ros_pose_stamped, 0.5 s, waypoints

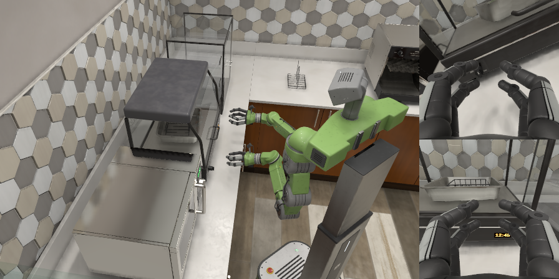R 766 -2 1090, 72 69 -5, 69 -72 4, 30, tips 19 -23 147, 18 23 147, -18 23 147, -18 -23 147. L 531 194 1013, 77 58 -26, 48 -80 -36, 32, tips 18 24 146, 18 -24 146, -18 -23 147, -18 24 147. Camera -509 1090 2323, 62 -45 -65, -59 -81 0
right_pose: {position: {x: 0.7662, y: -0.0021, z: 1.0899}, orientation: {x: -0.666, y: -0.283, z: -0.647, w: 0.242}}
right_gripper: {position: 0.0300}
right_thumb: {thumb_x: 0.0189, thumb_y: -0.0232, thumb_z: 0.1469}
right_index: {index_x: 0.0184, index_y: 0.0229, index_z: 0.1466}
right_middle: {middle_x: -0.0184, middle_y: 0.0229, middle_z: 0.1469}
right_ring: {ring_x: -0.0184, ring_y: -0.0230, ring_z: 0.1466}
left_pose: {position: {x: 0.5305, y: 0.1945, z: 1.0130}, orientation: {x: -0.788, y: -0.105, z: -0.528, w: 0.299}}
left_gripper: {position: 0.0322}
left_thumb: {thumb_x: 0.0182, thumb_y: 0.0238, thumb_z: 0.1465}
left_index: {index_x: 0.0184, index_y: -0.0244, index_z: 0.1461}
left_middle: {middle_x: -0.0184, middle_y: -0.0235, middle_z: 0.1466}
left_ring: {ring_x: -0.0184, ring_y: 0.0239, ring_z: 0.1466}

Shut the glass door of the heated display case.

finished: true
